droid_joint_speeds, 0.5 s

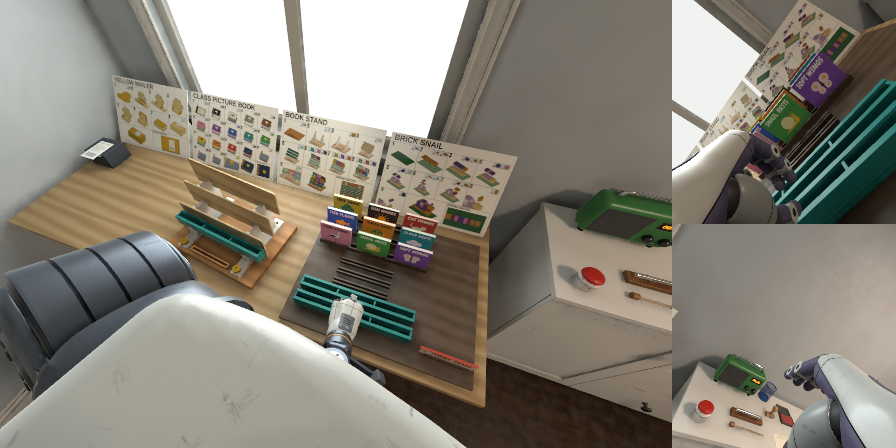R joints -29 64 30 130 36 -43 38, 502 -406 468, 53 0 -85, 85 0 53, 96, tips 15 -12 123, 21 106 124, 4 106 125, -13 107 122, -28 104 102. L joints -25 14 -34 103 110 57 -103, 347 174 89, 33 30 -89, -90 -18 -40, 17, tips 15 -31 124, 23 -62 125, 6 -62 125, -10 -40 66, -21 -39 60. Torso joints 898. Base. Head 37 52. Camera 110 43 842, 49 36 -79, 60 -80 0

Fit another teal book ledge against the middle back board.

[0.00, 0.00, 0.00, -0.01, 0.00, 0.01, 0.00, 0.00, 0.000, 0.000, 0.000, 0.000, 0.000, 0.000, 0.000, 0.000, 0.000, 0.000, 0.000, 0.000, 0.000, 0.000, 0.000, 0.01, -0.01, -0.01, -0.05, -0.03, -0.01, 0.04, 0.83, 0.000, 0.000, 0.000, 0.000, 0.000, 0.000, 0.000, 0.000, 0.000, 0.000, 0.000, 0.000, 0.000, 0.000, 0.000, 0.000, 0.000, 0.000, 0.000, 0.00, 0.00]
